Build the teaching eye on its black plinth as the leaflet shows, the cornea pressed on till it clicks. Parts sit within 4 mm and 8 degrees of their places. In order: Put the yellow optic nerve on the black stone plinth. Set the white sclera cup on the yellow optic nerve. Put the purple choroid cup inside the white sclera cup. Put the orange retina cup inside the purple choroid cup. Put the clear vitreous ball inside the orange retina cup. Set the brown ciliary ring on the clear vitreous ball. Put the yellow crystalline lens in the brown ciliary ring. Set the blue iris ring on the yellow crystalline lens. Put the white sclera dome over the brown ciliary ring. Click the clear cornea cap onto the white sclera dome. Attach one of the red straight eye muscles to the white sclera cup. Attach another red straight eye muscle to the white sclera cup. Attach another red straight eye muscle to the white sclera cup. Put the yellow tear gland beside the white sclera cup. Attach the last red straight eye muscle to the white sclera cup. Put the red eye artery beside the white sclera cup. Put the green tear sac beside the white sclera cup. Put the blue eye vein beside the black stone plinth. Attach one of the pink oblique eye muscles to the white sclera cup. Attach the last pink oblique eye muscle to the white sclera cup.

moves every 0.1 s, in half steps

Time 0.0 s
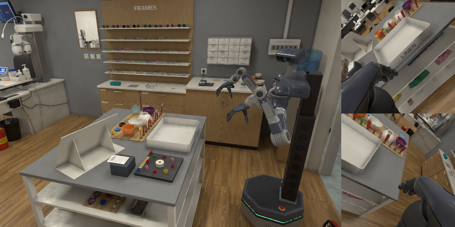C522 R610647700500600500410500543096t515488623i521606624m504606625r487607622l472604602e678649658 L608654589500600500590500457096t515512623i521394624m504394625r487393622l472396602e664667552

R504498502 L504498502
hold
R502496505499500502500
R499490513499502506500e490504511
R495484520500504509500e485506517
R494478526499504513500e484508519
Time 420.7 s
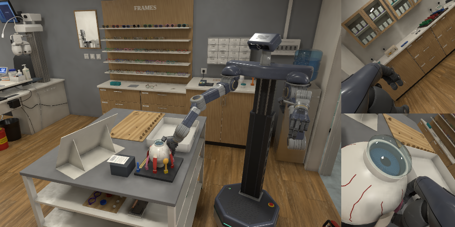C522 R498693555502600503455499589009t514532624i524554625m506559625r490541559l479541553e544626598 L643631490479592467544539581039t515480624i524426625m506427625r490460566l478461559e681668540

R501510503
R502508501
hold
R503500502
Rt500505499
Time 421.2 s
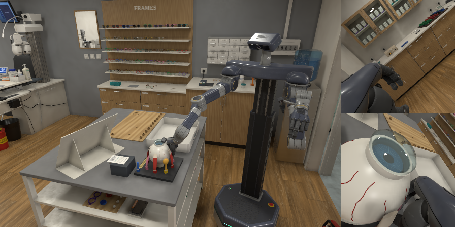C522 R498695555502600503455498589009t514533624i524554625m506559625r490541559l479541553e544627597 L643631490479592467544539581039t515480624i524426625m506427625r490460566l478461559e681668540

Rm500496498
Rt500503500m500497499
R503502502t500501500m500499500
Rt500499500i500501500m500501500
Rt500498500i500503500m500502500
R502494501t500496500i500504500m500504500
R501472503t500495500i500506500m500505500e492482502
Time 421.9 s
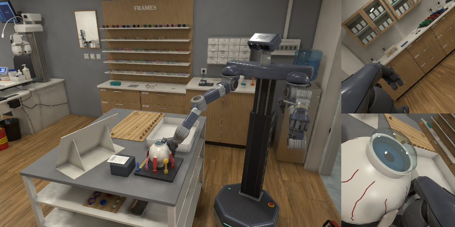C522 R499695555502600503455499589013t514531624i524557625m506561625r490541559l479541553e544627597 L643631490479592467544539581039t515480624i524426625m506427625r490460566l478461559e681668540

R500452504t500492500i500514500m500510500r500500502l500500502
R498446511498498499500t501495500i500512500m500508500r500500503l500500503
R497446524499494497500m500505500r500500504l500500503
R489448547501488498500l500500503
R483450569500482500500t500499500r500500502
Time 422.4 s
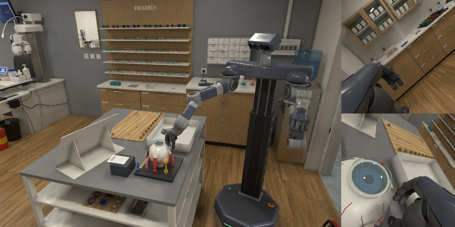C522 R497682560502600502451499587031t515524624i524570625m506571625r490541563l478540557e537621607 L643631490479592467544539581039t515480624i524426625m506427625r490460566l478461559e681668540

R479450586500480500500r500500502e456480604
R479452593500478500500l500499501e464472607
R478454595500476500500r500499501e475476607
R478456592501476498500r500499501e487482603
R479456591500478500500l501500501e496480601
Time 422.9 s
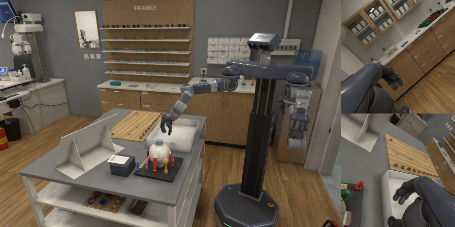C522 R490669584501600503434499575032t515523624i524571625m506571625r490540565l478539559e528616638 L643631490479592467544539581039t515480624i524426625m506427625r490460566l478461559e681668540

R480462584500480500500l501500501e502478591
R486470567500484500500e506480570
R490478546500488500500
R495488523
hold
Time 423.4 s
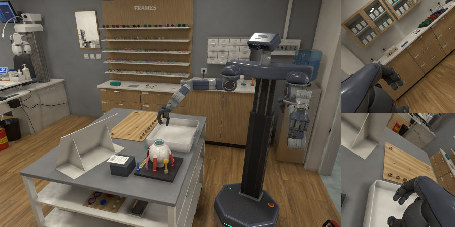C522 R486662600501600502424499565032t515523624i524571625m506571625r490540566l479539560e529611656 L643631490479592467544539581039t515480624i524426625m506427625r490460566l478461559e681668540

hold
hold
hold
hold
hold
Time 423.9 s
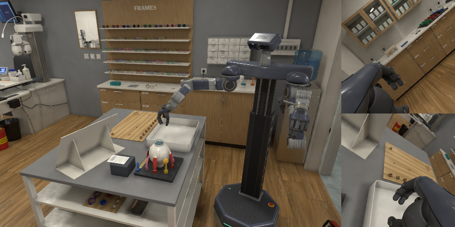C522 R486662600501600503424499565032t515523624i524571625m506571625r490540566l479539560e529611656 L643631490479592467544539581039t515480624i524426625m506427625r490460566l478461559e681668540

hold
hold
hold
hold
R503498502
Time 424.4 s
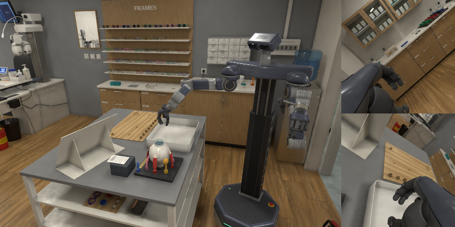C522 R486662600501600503424499565032t515523624i524571625m506571625r490540566l479539560e529611656 L643631490479592467544539581039t515480624i524426625m506427625r490460566l478461559e681668540

hold
hold
hold
hold
hold
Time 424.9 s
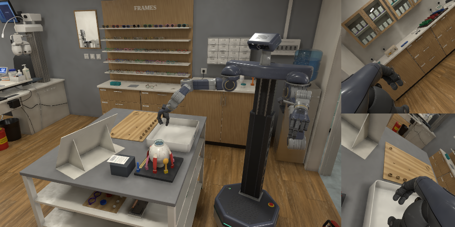C522 R486662600501600503424499565032t515523624i524571625m506571625r490540566l479539560e529611656 L643631490479592467544539581039t515480624i524426625m506427625r490460566l478461559e681668540

done
